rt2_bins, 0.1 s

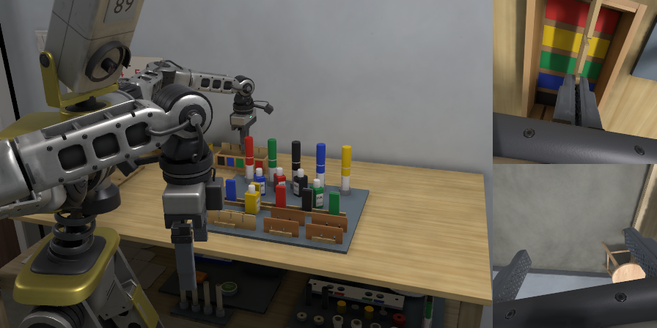R 301 -364 1127, 0 0 -100, 0 100 0, 110. L 302 678 894, 0 0 -100, -31 -95 0, 3. Base. Camera 423 -987 1524, -7 92 -38, 100 6 -4

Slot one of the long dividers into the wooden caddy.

0 128 128 128 128 128 128 0 128 128 124 128 128 128 255 128 128 128
